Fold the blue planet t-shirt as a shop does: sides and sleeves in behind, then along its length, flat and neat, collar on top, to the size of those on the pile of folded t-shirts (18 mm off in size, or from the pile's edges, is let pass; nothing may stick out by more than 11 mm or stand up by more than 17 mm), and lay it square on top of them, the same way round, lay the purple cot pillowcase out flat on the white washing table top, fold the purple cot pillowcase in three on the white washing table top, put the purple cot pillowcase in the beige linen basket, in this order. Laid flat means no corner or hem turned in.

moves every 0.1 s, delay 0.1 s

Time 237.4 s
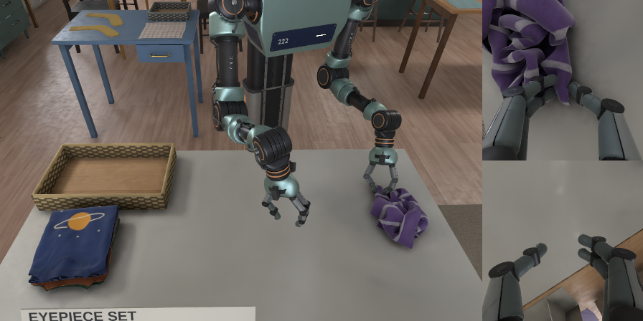C541 R531679398523597489587474458046t500468645i512531647m488531647e491649475 L619712455499586449411523540014t500516645i512485647m488485647e590659559

Lt500496501i500505500m500505500
L501499501t500496500i500506500m500505500
L501500500t500494500i500506500m500506500
L501500500t500494500i500506500m500506500
L501500500t500495500i500506500m500506500
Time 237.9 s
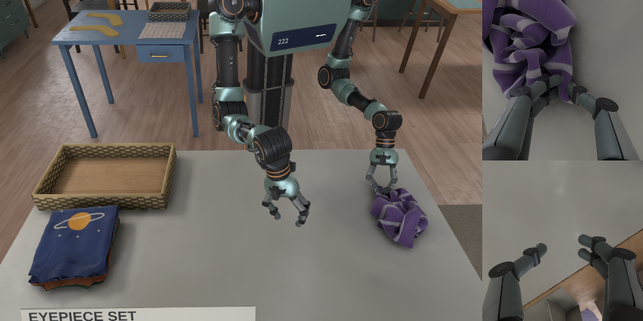C541 R531679398523597489587474458046t500468645i512531647m488531647e491649475 L620712455499586449411523540001t500510646i512492647m488492647e591659559

L501500501t500494500i500506500m500506500
Lt500493499i500507499m500507499
Lt500497498i500504498m500503498
R500499501 Lt500491496i500509496m500507497
Lt500487494i500512495m500511496
Lt500485493i500513494m500513495
Lm500512495
hold
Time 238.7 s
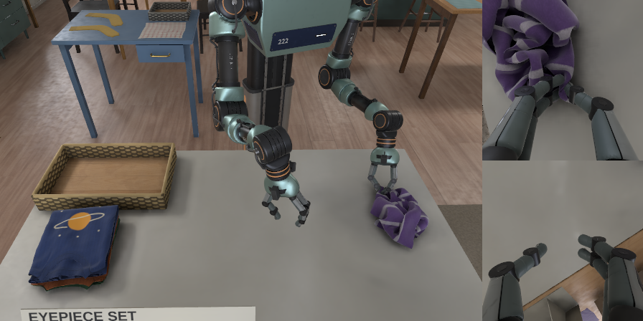C541 R531679398523597489587474458046t500468645i512531647m488531647e491649475 L620711455499586449411523540000t500507647i512495648m488495648e591659559

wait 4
L499499502500500501500
L499497502
L500494502499501502500
L500492502499501502500t500489495i500511496m500508496
L501491503499501502500t500491497i500508497m500506498
L500491503499500503500
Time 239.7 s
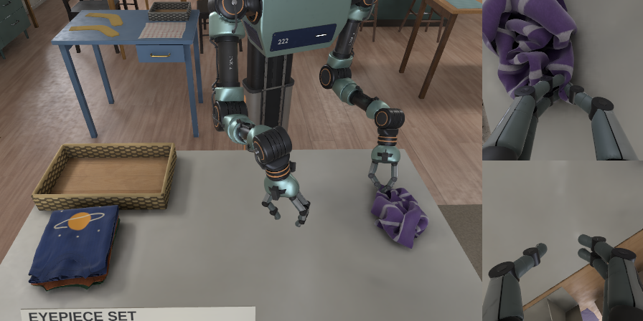C541 R531679398523597489587474458046t500468645i512531647m488531647e491649475 L620709455496585448411521541000t500507647i512495648m488496647e592659560

L501491504498501503500m500506497
L501491504498501503500
L501491505498501503500
L501491506498501504500
L502492509497502505500
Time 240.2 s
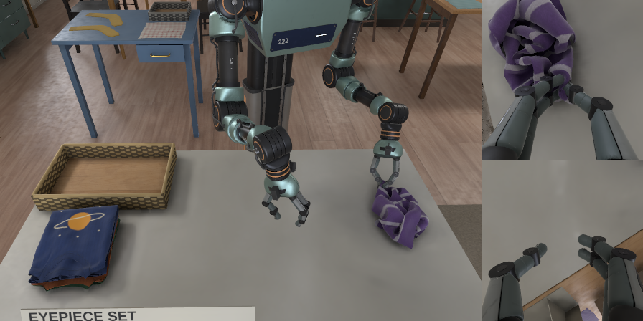C541 R531679398523597489587474458046t500468645i512531647m488531647e491649475 L620705457491584446411518541000t500507647i512494648m488496648e596659562

L502493512497502506500
L503493515497502506500
L503493517497501506500
L503494518497501505500
L502495517497501505500
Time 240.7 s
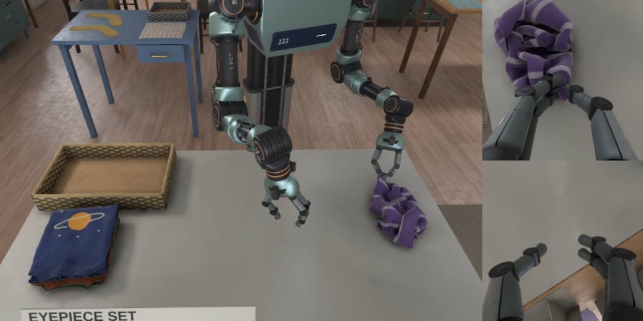C541 R531679398523597489587474458046t500468645i512531647m488531647e491649475 L622702463482580442410511543000t500507647i512494648m488496648e605658571

L502496515497502504500
L502497513498501503500
L502497508499501502500
hold
hold
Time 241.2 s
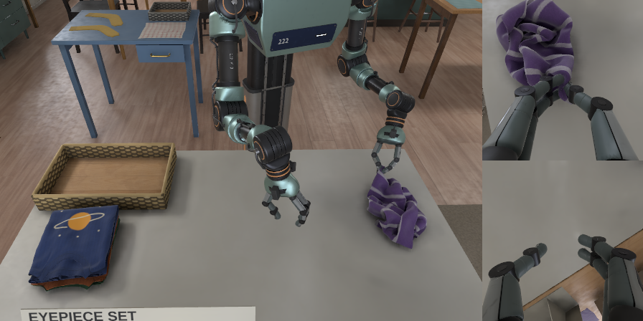C541 R531679398523597489587474458046t500468645i512531647m488531647e491649475 L622700469476577440411507544000t500507647i512494648m488496647e614655581

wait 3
L499499501
L498499500 B500500502
L497500499500501500500 B501499504
L497499498 B501498507
L496499498500502500500 B501498508
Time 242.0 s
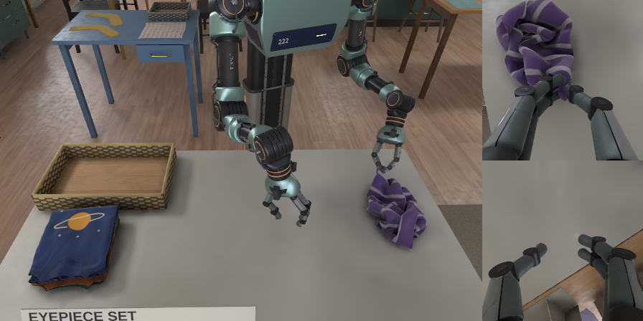C541 R532679398523597489587474458046t500468645i512531647m488531647e491649474 L622700469476576440411507545000t500507647i512494648m488496647e613655580

L495499497500502500500 B502498511
L494499497500503500500 B502497513
L494500495500503500500 B502497515
L493500494500503500500 B502497516
L492499495500503500500 B503496518
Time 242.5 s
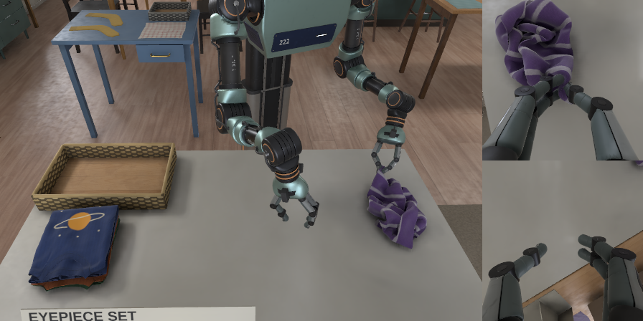C541 R537679396524597490589474462046t500468645i512531647m488531647e494649471 L622700469476577440411507545000t500507647i512494648m488496647e609657579

L491499495500504500500 B504495520
L490499493500504500500 B504495521
L490499492500505500500 B504496522
L490499492500505500500 B503495523
L490499493500505500500 B504495524
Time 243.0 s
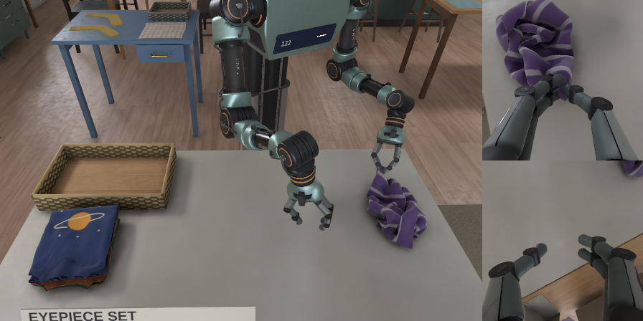C541 R546679394524597491591474468046t500468645i512531647m488531647e498649466 L622700469476577440411507544000t500507647i512494648m488496647e602658576

L489499493499505500500 B504494525
L489499492500505500500 B504495525
L489499492500505500500 B504495525
L489499492500505500500 B504495526
L489499492500505500500 B504494526
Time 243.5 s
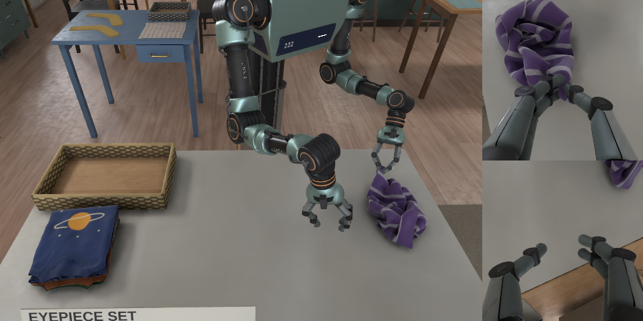C541 R559679393525597494594474476046t500468645i512531647m488531647e504649460 L622700469476576440411507545000t500507647i512494648m488496647e594659572

L489499492500505500500 B504494525
L489499492500505500500 B504495525
L489499493500505500500 B504495524
L490499493500505500500 B504495523
L491499494500504500500 B504495521
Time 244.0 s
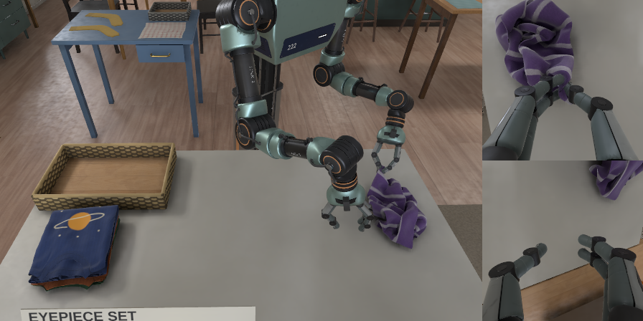C541 R571679392526597496595474485046t500468645i512531647m488531647e511649454 L622700469476577440411507545000t500507647i512494648m488496647e587660567

L491499494500504500500 B503496521
L492499494500504500500 B503496519
L492499495500503500500 B503496517
L493499496500503500500 B503496515
L494499496500503500500 B502497514
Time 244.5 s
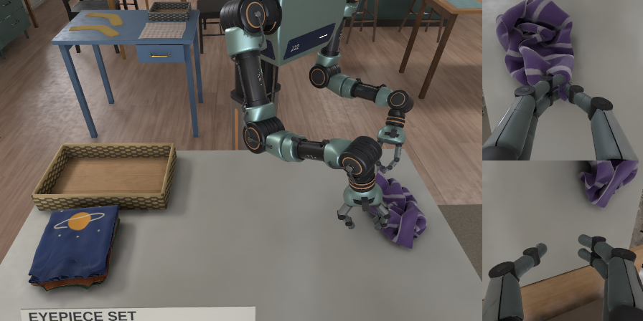C541 R581679392526597498596474492046t500468645i512531647m488531647e517649450 L623700469476577440411507545000t500507647i512494648m488496647e582659563

L495499496 B502498512
L496499498499502500500 B501498510
L497499499 B501498507
L497499500500501500500 B501499506
L497499499
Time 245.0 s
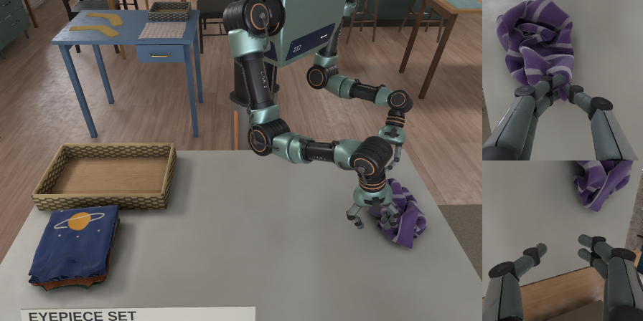C541 R587679393526597499597474496046t500468645i512531647m488531647e520649448 L623700469476576440411507544000t500507647i512494648m488496647e580659561

hold
hold
hold
R505500502499496500500t500502500i500497500m500498500
R511502503499493501500t500505500i500495500m500495500
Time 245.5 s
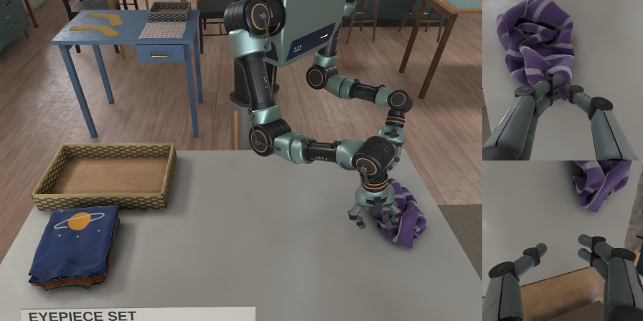C541 R588679393526597499597474496046t500468645i512531647m488531647e520649448 L623700469476576440411507544000t500507647i512494648m488496647e579659560

R516503504498490501500
R517504504498489501500i500497499
R518505504497487501500i500499500
R519505504497486501500
R520506504497485501500
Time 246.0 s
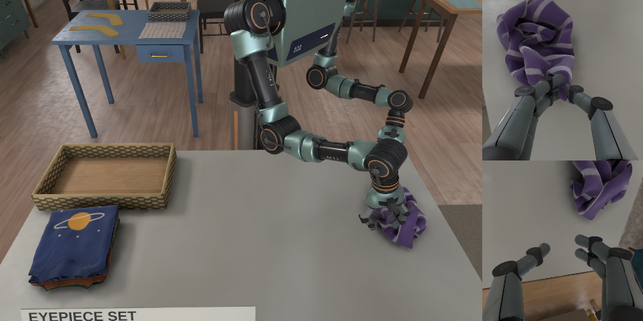C541 R594681394524597500596476511036t500473645i512526646m488526647e528648449 L623700469476576440411507544000t500507647i512494648m488496647e579659560

R521506504497485501500
R520507504497484501500
R520508505497483502500
R519509505497482502500
R517509504496482501500
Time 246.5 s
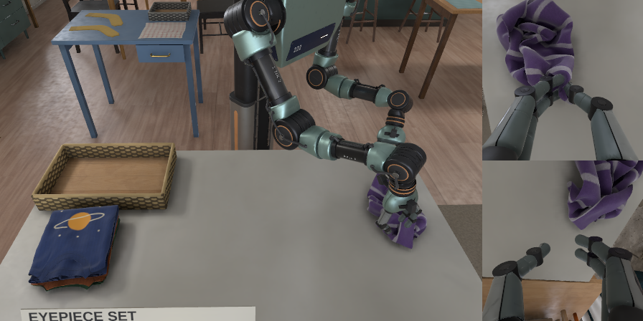C541 R606685396521598502589480541036t500473645i512526647m488526647e538644450 L623700469476576440411507544000t500507647i512494648m488496647e579659560

R515509504496482501500
R513510504496482501500
R510511503497484501500
R508511503497486501500
R506511503498490501500
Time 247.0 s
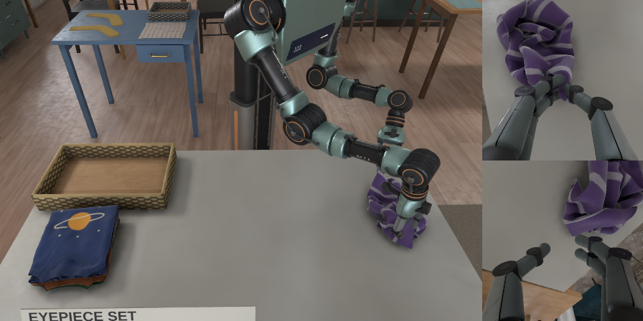C541 R613691398518598503572485568036t500473645i512526647m488526647e545640450 L623700469476576440411507544000t500507647i512494648m488496647e579659560

R505512504498493500500
R505512503498495500500
R505512503498496500500
R504512503499496500500
R503513503499495500500
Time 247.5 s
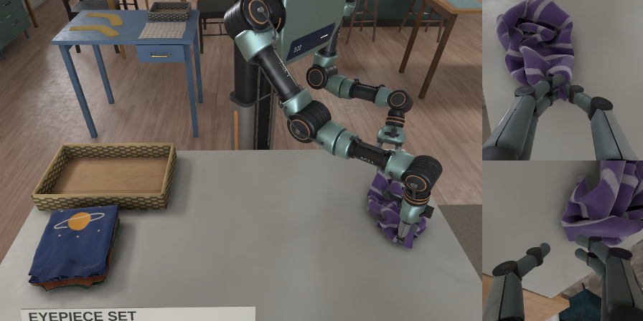C541 R616697399516599502563488577036t500473645i512526647m488526647e547638451 L623700469476576440411507544000t500507647i512494648m488496647e579659560

R503512502498495500500
R502512502498496500500
R501511502499496499500
R501511502499496499500
R500510501499497500500
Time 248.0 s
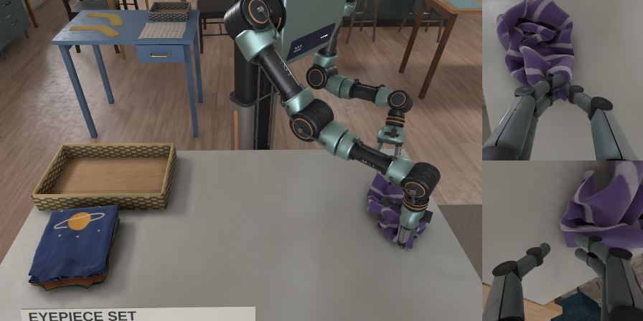C541 R618705400516599501556490582036t500473645i512526647m488526647e549637451 L623700469476576440411507544000t500507647i512494648m488496647e579659560

R500510501499497500500
R500509501499497500500
R500507502499497500500
R500503501
hold
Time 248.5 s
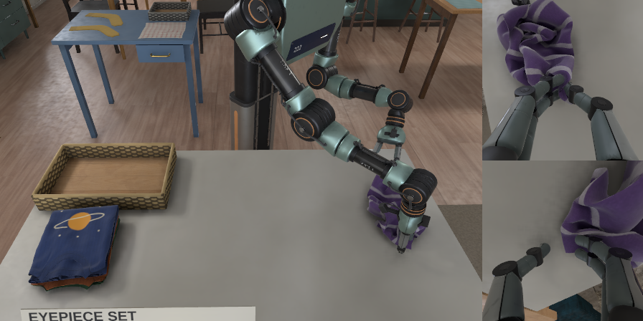C541 R619710400516599500551491585036t500473645i512526647m488526647e550636450 L623700469476576440411507544000t500507647i512494648m488496647e579659560

hold
hold
R498500501
hold
R499501501
R500502501
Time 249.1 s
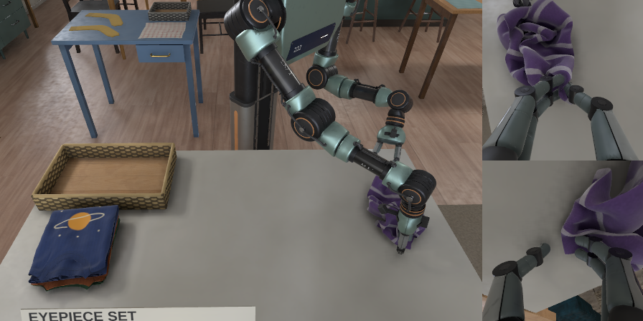C541 R619711400516599500551491586036t500473645i512526647m488526647e549636450 L623700469476576440411507544000t500507647i512494648m488496647e579659560

R499502501
R499501501
hold
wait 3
R500499502t500505500i500495500m500495500
R500499503501500499500
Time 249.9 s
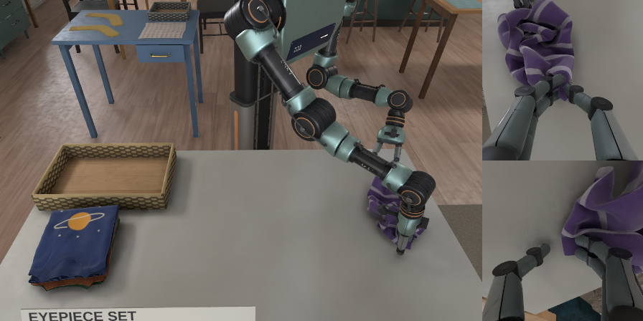C541 R619712400516599500551491586036t500473645i512526647m488526647e550635450 L623700469476576440411507544000t500507647i512494648m488496647e579659560

R501499504i500495500m500495500
R500499503501500499500t500505500i500495500m500495500
R501498503501500499500i500495500m500495500
R500498503501500499500t500504500i500495500m500495500
R500498503501500499500t500504500i500495500m500495500
